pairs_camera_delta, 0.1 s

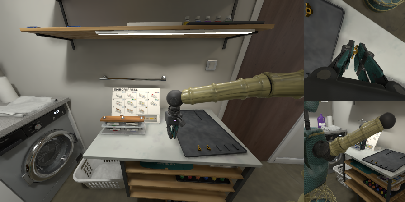R 118 196 602, 1 90 43, -99 8 -14, 12. Base. Camera 539, 0 -91 -43

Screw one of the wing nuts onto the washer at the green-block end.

position x=-61 y=-19 z=+10 rotation rx=+0.0 ry=-2.0 rz=-0.4 grip=-5 | base forward=+0 left=+0 turn_left=+0.0
